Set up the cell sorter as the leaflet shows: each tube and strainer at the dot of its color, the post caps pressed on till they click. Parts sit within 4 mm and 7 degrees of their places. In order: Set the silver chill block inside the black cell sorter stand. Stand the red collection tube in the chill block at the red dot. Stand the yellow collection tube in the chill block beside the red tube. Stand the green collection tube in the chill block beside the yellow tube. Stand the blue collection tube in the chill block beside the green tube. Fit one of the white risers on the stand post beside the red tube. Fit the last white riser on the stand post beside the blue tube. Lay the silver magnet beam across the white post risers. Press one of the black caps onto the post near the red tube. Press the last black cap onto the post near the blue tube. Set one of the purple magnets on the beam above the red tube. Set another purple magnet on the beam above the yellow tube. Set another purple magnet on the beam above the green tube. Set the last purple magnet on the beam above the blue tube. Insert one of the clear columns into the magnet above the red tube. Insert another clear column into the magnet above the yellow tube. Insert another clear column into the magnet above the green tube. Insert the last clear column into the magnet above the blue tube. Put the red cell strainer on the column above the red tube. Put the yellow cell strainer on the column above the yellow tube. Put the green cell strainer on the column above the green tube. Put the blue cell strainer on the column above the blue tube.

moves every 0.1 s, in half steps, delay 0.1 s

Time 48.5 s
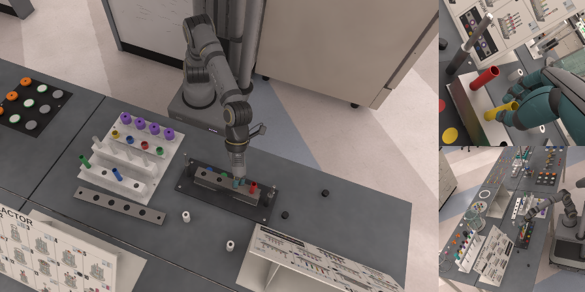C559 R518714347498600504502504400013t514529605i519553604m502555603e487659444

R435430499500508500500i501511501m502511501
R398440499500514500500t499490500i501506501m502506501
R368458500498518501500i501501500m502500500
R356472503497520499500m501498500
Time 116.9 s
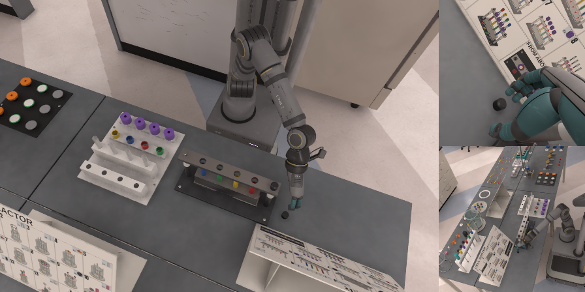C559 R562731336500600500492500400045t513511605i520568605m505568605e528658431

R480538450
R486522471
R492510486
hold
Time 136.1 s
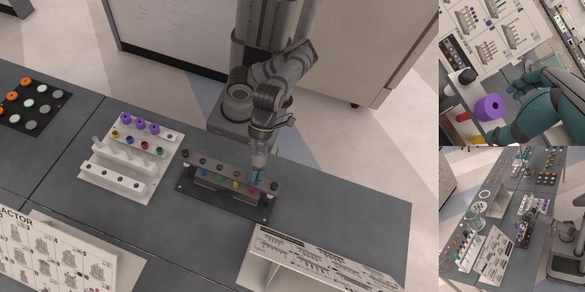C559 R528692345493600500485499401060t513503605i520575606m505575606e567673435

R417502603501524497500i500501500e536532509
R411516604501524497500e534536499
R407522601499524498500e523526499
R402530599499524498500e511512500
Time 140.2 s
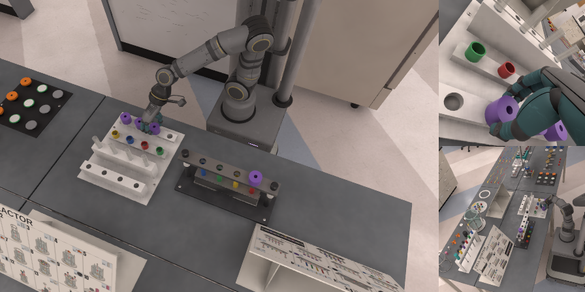C559 R445737405500600500429500430033t513513605i521558606m505558605e531657438

Ri499496499
hold
R499488498t500509498
R501466497t500508498m500495498
R516442491501496502500i500497499
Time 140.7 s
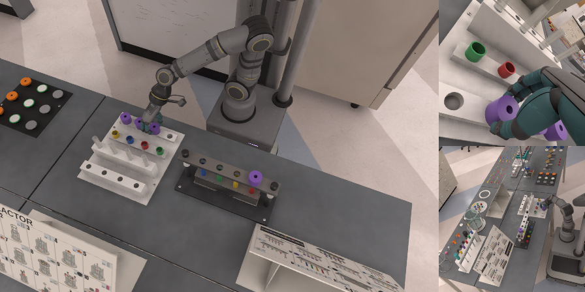C559 R445737405500600500429500430032t513514605i520559605m505558606e531657438

R541422479502492504500e575520467
R567412464504486505500t501508499m500496499e600532463
R587410449505482507500e610542468
R601416439505480507500e609550481
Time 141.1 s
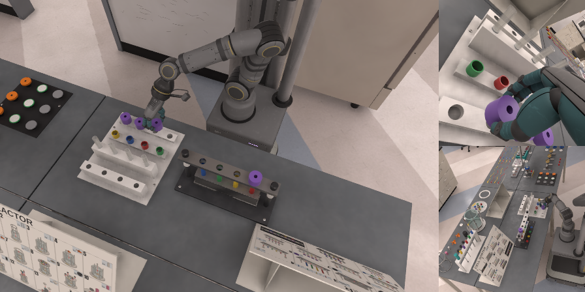C559 R450726403498600501431499427032t513514604i520558605m505558606e541659434

R605422435505478507500t500508499e603552492
R607426430506476508500e590552502
R609430427506476508500e577550508
R607432424506476508500e564544513
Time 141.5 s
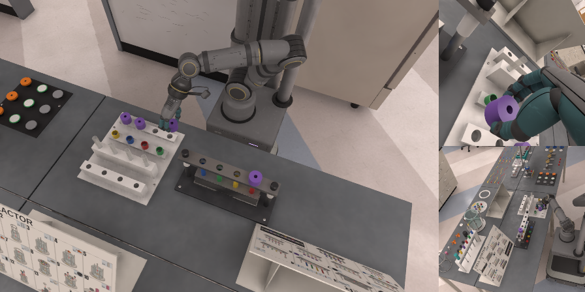C559 R469711391492600504442499419032t513514604i520559605m505558606e562670432

R607436419506476508500e551540514
R606440416506476508500e539532512
R605442414504474509500e530526509
R604446410504474509500e519518505
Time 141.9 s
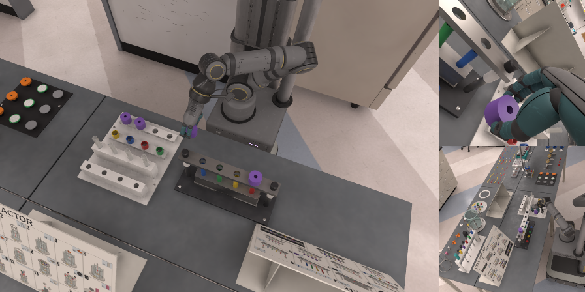C559 R484702380487599506452498412032t513514604i520559605m505558606e569675433

R602450406504474509500e511512500
R602458402506474508500e504506494
R601466398506474508500e498504486
R595480399506474508500e498504479
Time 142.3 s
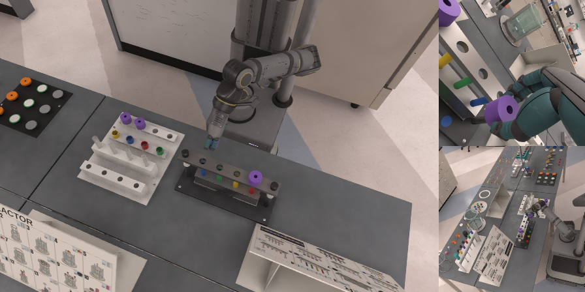C559 R501693365480598506465499406032t513514604i520559605m505558606e572678434

R586498404503476507500
R568518423502480506500
R545532447
R521532472501494502500
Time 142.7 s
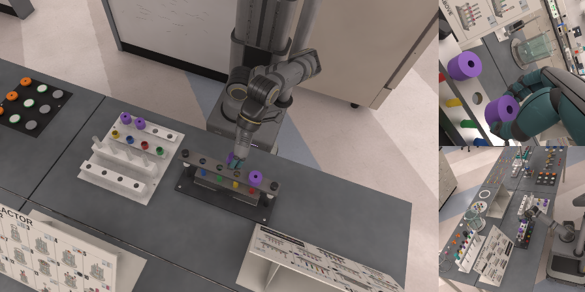C559 R516692349474596506478501402032t513514604i521559605m505558606e571679430

R506522489
hold
hold
R497498499
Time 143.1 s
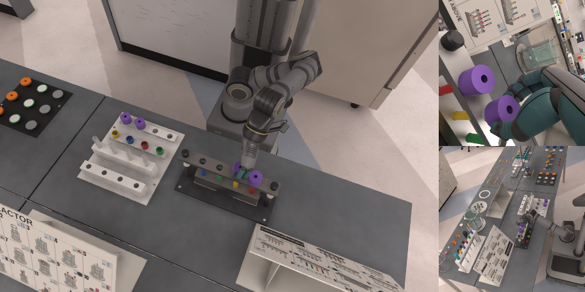C559 R519696345473596506481501402032t513514604i521559605m505558606e572680430

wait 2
R497502499498498505500
R497506499497498510500
R497510499498498512500
R497510499
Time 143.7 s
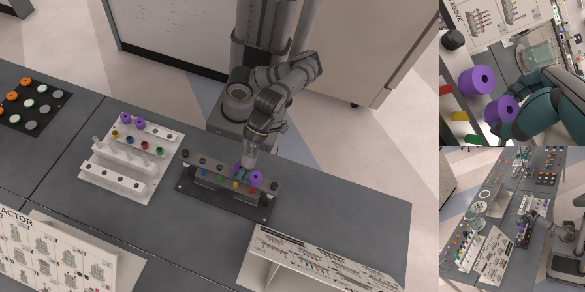C559 R519697345471595505481500402032t513514604i521559605m505558606e573681430

R499508498
R502506499
R504504498498500496500
R502504499499500492500
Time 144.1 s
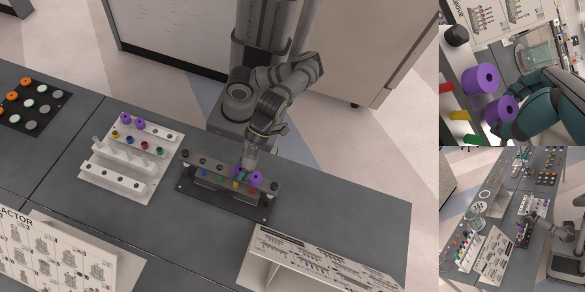C559 R519698345468594505482499402032t513514604i521559605m505558606e574682431

R494504500496500480500e489488500
R488506503495500472500
R484508502493500466500
R484508502493500468500
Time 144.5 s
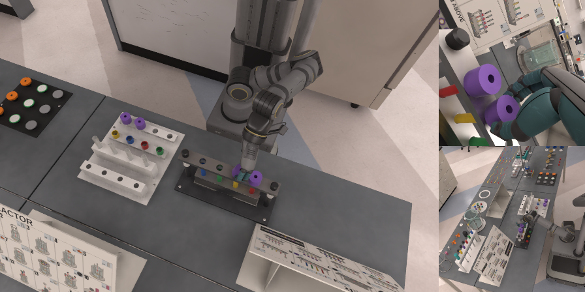C559 R519699345476597503482499402032t513514604i520559605m505558606e573680431

R484508502494500470500
R488506503495500478500
hold
hold
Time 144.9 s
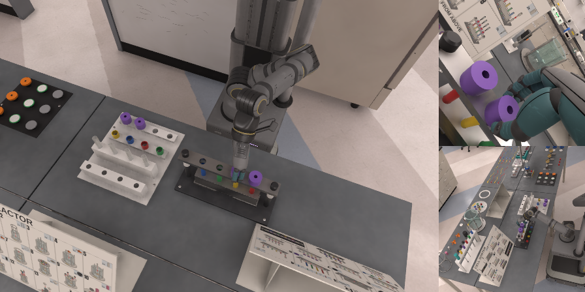C559 R517701345493600500481498402032t513514604i520558605m505558606e568675432

hold
Rt500505500i499498500m500497499
R497500499t500501500i500499500m500499500
R497498499t500499500i500501500m500501500
R497496499t500498500i500502500m500502500
R498486501t500498500i500502500m500502500
R496472502t500497500i500503500m500503500
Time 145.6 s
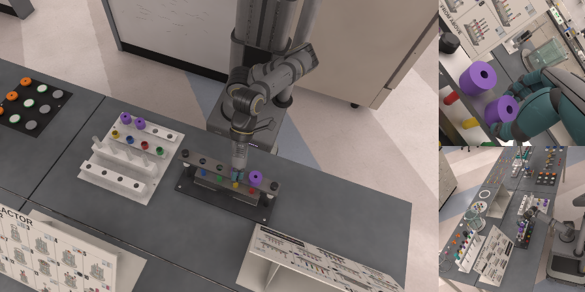C559 R517701345495600499481498402036t513512604i520560605m505560606e568675432

R490454513500502500500t500494500i500509500m500510500
R479444528500506500500t500489500i500514500m500515499e494492500
R459454558501512497500t500491500i500512500m500513499e500496511
R439476583501516497500t500496500e508500519
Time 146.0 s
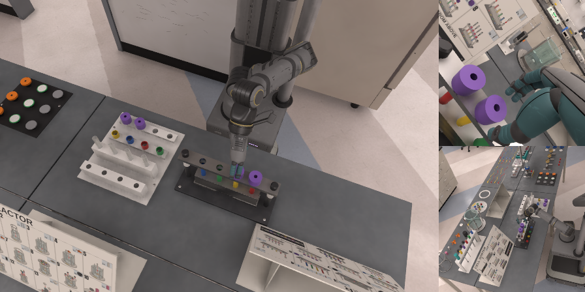C559 R516693348495600499480498402055t513504605i520571606m505571606e566674432

R422500601501520497500e510502524
R413514605499520498500e508504520
R408524603501520497500e505502513
R405530600501520497500e498498505
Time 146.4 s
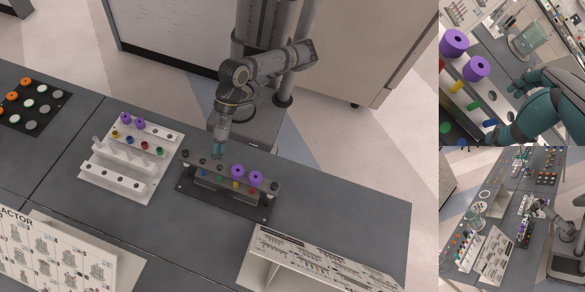C559 R503693364496600499469498405061t513502604i521575605m505576605e568674435

R402536594502522499500e491492499
R399540591502522499500e484486493
R397542586502522499500e474480489
R395544582501522497500e464474487
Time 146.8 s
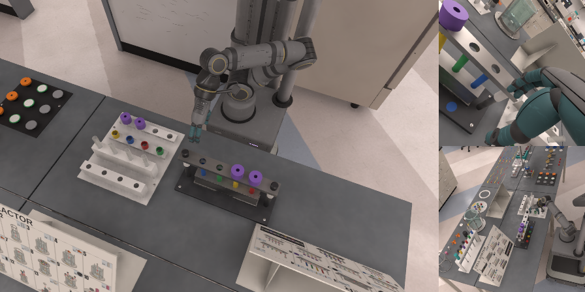C559 R488699380497600499458498409061t513502604i521575605m505576605e567673436

R393546576500522500500e453470487
R391548573500520500500e443464489
R390550569500520500500e432460491
R388552565502520499500e419458498
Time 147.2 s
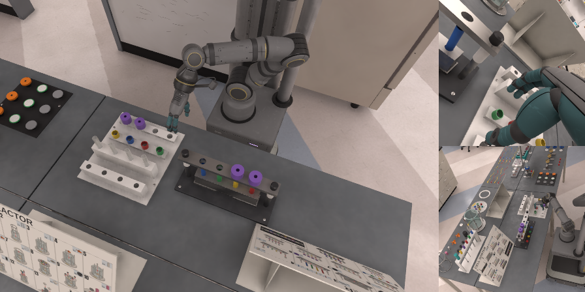C559 R470706393498600499447498415061t513502604i520575605m505576605e560668434

R386556560502520499500e409458505
R384558554502520499500e399460513
R384560550500520500500e392464521
R385562545500520500500e387470531
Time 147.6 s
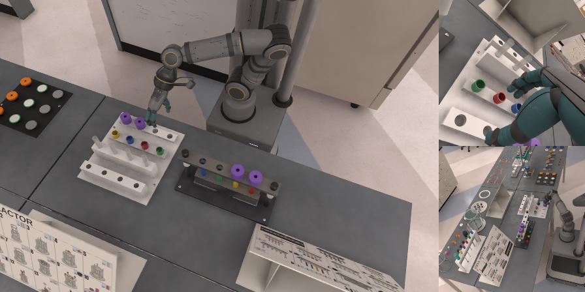C559 R452716403500600500438500421061t513502604i520575605m505576605e545660434

R395564539500518500500
R407562532500516500500
R430554520
R454544510499508503500
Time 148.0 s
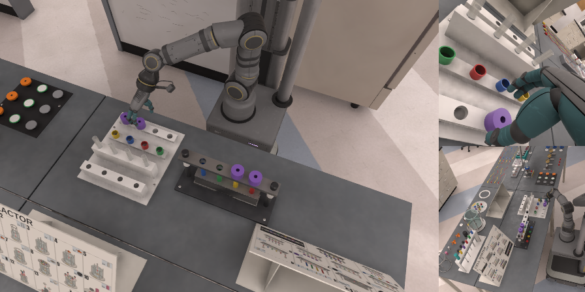C559 R435726410501600500431501428061t513502604i520575605m505576605e526656440

R476528504
hold
hold
hold
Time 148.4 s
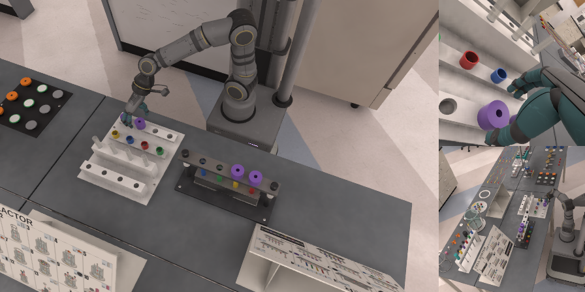C559 R431731411500600500429500430061t513502604i520575605m505576605e519656444

hold
R499512498t500505500i500495500m500495500
R499526498502500499500
R499534498t500505500i500495500m500495500
R501532497t500505500i500495500m500495500
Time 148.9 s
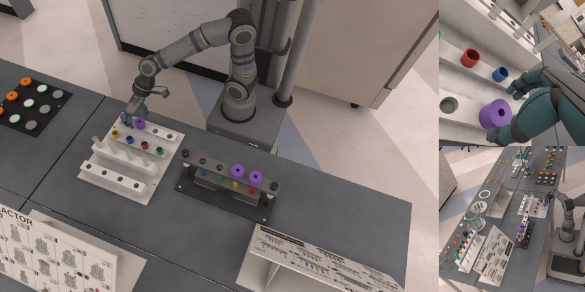C559 R431733411500600500429500430053t513506604i520571605m505572605e519656444

R502520499t500505500i500495500m500495500
Ri500495500m500495500
Rt500504500i500495500m500495500
Rt500504500i500495500m500495500
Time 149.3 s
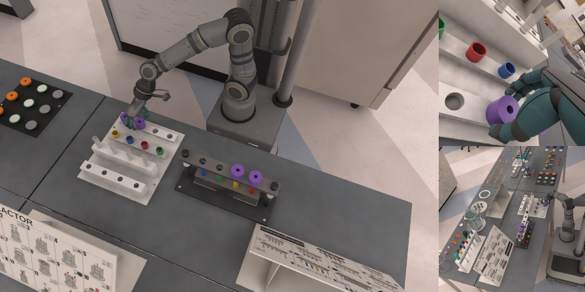C559 R431737411500600500429500430043t513511604i520566605m505566605e517656445

R499500498t500504500i500495500m500495500
Rt500504500i500495500m500495500
Rt500504500i500495500m500495500
Rt500499500i499499500m500495500
Rt500504499i499498499m500499499
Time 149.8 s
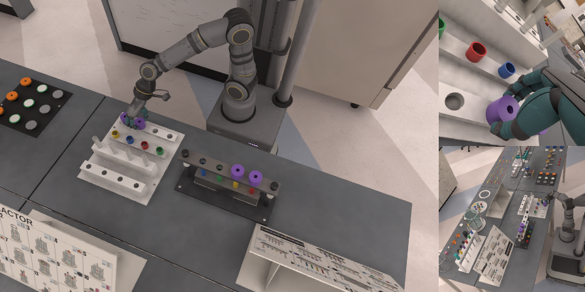C559 R431737411500600500429500430034t513513605i520560606m505560606e517656445

Rt501510499i499496499m500497499
Rt501515498i499494499m500496498
hold
Ri499493498m500494498
hold
R499488498t501511498i500493499
R502466499t501510498i500494499m500495499
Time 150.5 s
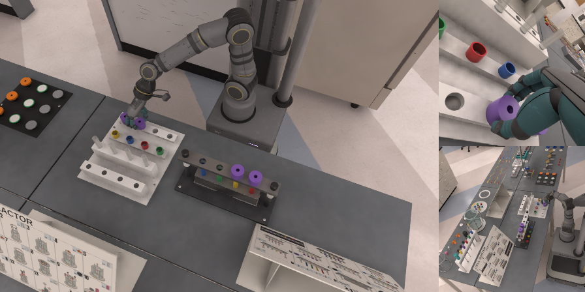C559 R431737411500600500429500430032t513515605i520559605m505560605e517656445

R517442493501498502500
R546424485502492504500t500509499i499495499m500496499
R577416473502488506500
R601416463505484507500e628520443
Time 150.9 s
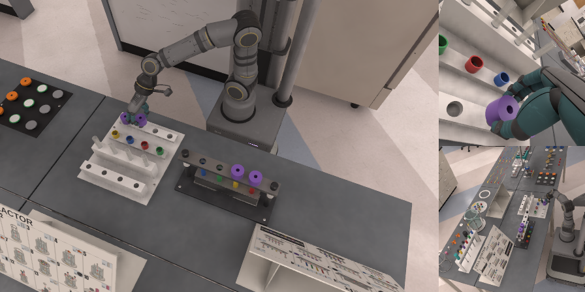C559 R435728410499600501430500428032t513515605i520559605m505560605e523656442

R612420452505482507500t501509499e635532449
R616426446506480508500t501508499e630544460
R618432441505480507500i500496499e619550475
R617436437506480508500e609554488
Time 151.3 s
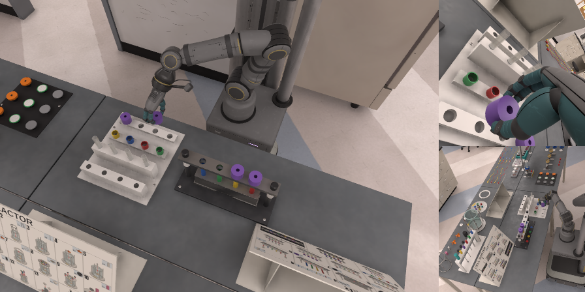C559 R453715402493600503438498422032t513515605i520559605m505560605e544660434

R614438430505480507500e594554498
R612440424506480508500e580552504
R608442417506478508500e566546508
R607446413506478508500e553540508
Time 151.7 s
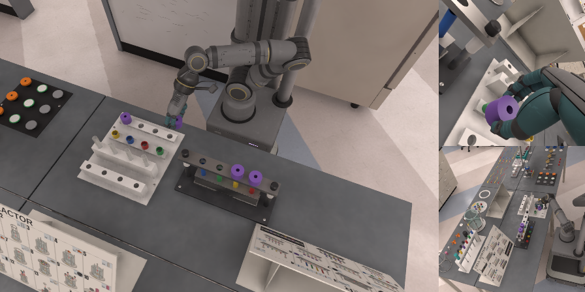C559 R472704391488599505447498415032t513515605i521559605m505560605e561669432

R604450406506478508500e539530506
R600454401506478508500e527524502
R595458394506478508500e516516496
R591464389506478508500m500497499e506510489
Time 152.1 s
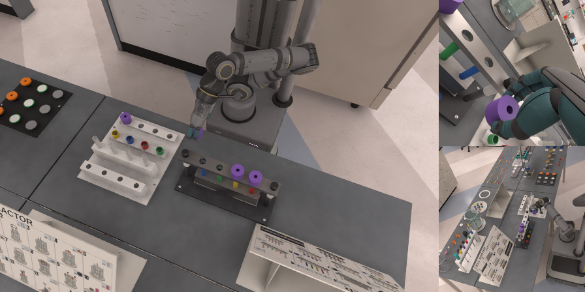C559 R489696375481598507458499409032t513515605i521559605m505559605e569675433

R584474388506478508500e499506481
R576488391506480508500e495504476
R560506408502484506500e496506476
R540522434502488504500
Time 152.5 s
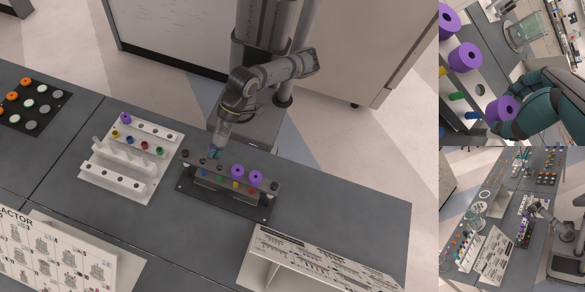C559 R502692357475596509469501405032t513515605i521559605m505560605e570677430

R519524462
R506518482
hold
hold
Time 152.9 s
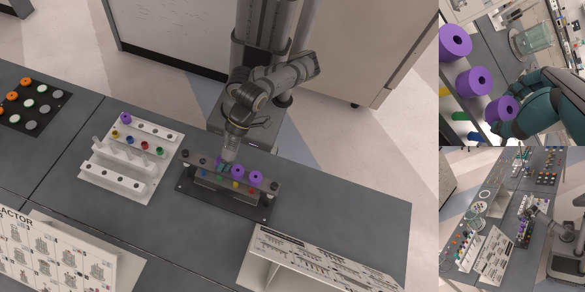C559 R506696350473596508473501404032t513515605i521559605m505560605e570678428

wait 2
R498500501501500502500
R498504501503500507500
R497508499504500509500
R497510499
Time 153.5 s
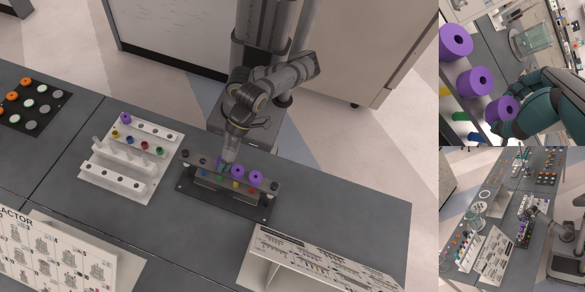C559 R506696350472596508473501404032t513515605i521559605m505560605e570679428

R497510499
R500508500
R502504499
R504502498498500496500
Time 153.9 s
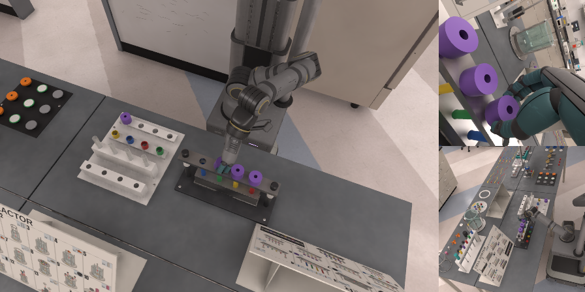C559 R506698350470595509473501404032t513515605i521559605m505560605e571680428

R500502500495500489500
R492504501493500477500
R486506503492500469500
R483508505491500467500
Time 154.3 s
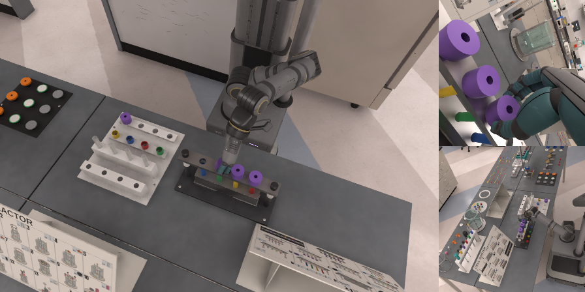C559 R507699350474596507473500404032t513515605i521559605m505560605e571679429

R484508504492500469500e470472501
R486508503494500474500
R490504502495500483500
hold
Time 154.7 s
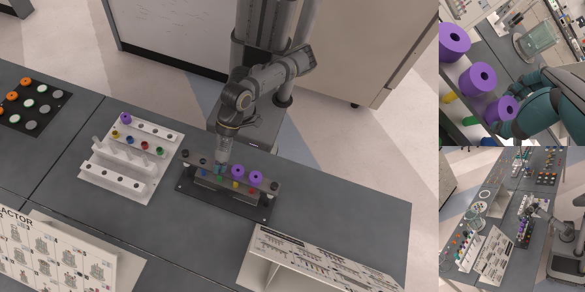C559 R505700351492600503473500404032t513515605i521559605m505560605e565673430

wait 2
Rt500505500i499498500m500498500
Rt500501500i500499500m500499500
R497498499t500499500i500501500m500501500
R497496499t500498500i500501500m500502500
R499486498t500498500i500502500m500503500
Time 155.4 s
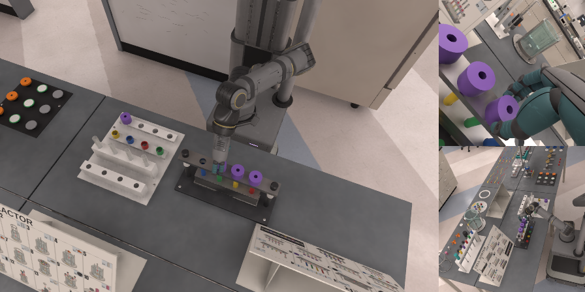C559 R505700351495600502473500404035t513513605i521560605m506560606e564672430

R498472501t500497500i500503500m500503500
R487452510500502500500t500494500i500509500m500508500
R470442521500504500500t500490500i500513500m500513500
R439450542500510500500i499512500e477484496
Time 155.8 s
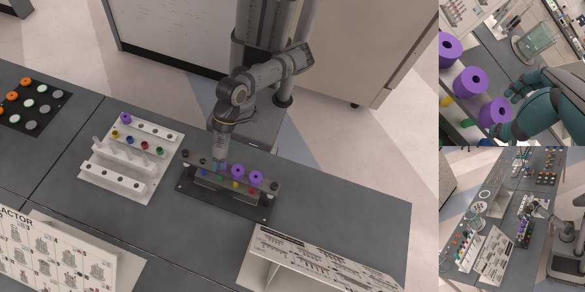C559 R504695351495600501473500404045t513509605i521566606m506567606e563672430

R415468561499514498500e474484495
R395490576499518498500e472484496
R389506582499520498500e470482500
R387516583499520498500e467480498
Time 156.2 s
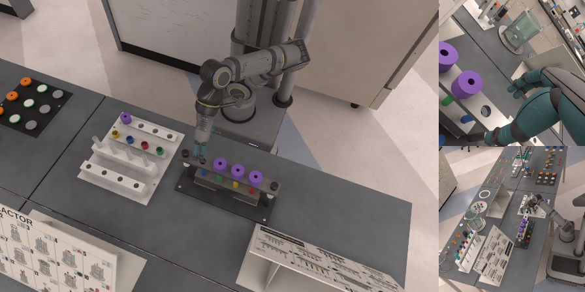C559 R491690361496600501465500406061t513502605i520576606m506575606e559669429

R387522583499520498500t500501500m500501500e462478498
R386528581499518498500e457478496
R388532580500518500500
R390536580500518500500
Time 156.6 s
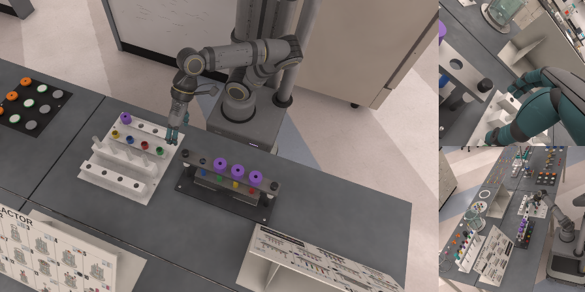C559 R472694375498600501455500411061t513502605i520576606m506576606e553665429

R390538580500520500500
R390542580499520498500e433474510
R392546579500518500500e428476514
R394550578500518500500e424478520
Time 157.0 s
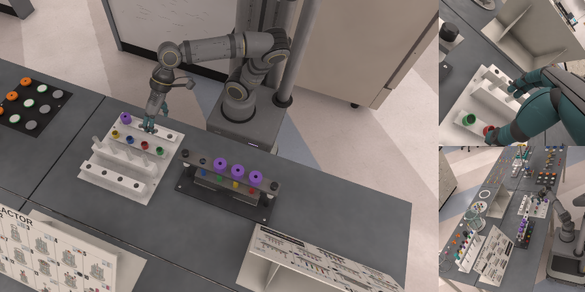C559 R454701389499600501446500416061t513502605i520576606m506576606e543661431

R396552577500518500500e419478533
R397556575500518500500e412482545
R398560574500518500500
R400566571500516500500
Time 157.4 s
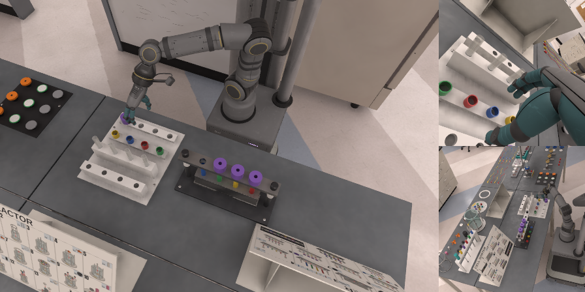C559 R437710402500600500438500422061t513503605i520576606m506576606e530657436

R405570569500516500500
R416576558500514500500
R431578548500512500500
R453570532
